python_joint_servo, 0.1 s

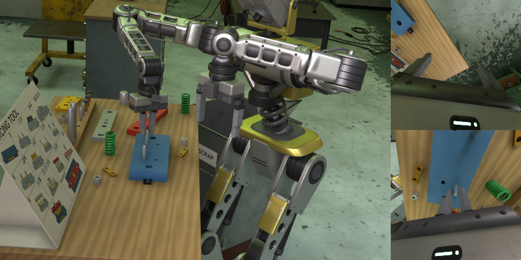R joints 103 58 -115 131 -94 75 -5, 326 -207 78, 0 0 -100, 97 -23 0, 19. L joints 115 43 -97 96 -71 98 -127, 447 195 265, 0 0 -100, 0 100 0, 110. Torso joints 378. Base. Camera 1494 1148 833, -66 -65 -38, -72 69 7
right.servo_j([1.795, 1.010, -2.004, 2.284, -1.643, 1.312, -0.081])
right.gripper.move(0.019)
left.servo_j([2.001, 0.751, -1.689, 1.673, -1.239, 1.714, -2.212])
left.gripper.move(0.110)
torso.move(0.378)
base.move(0.000, 0.000, 0.000)

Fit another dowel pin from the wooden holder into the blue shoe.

right.servo_j([1.869, 1.067, -1.955, 2.292, -1.548, 1.396, -0.129])
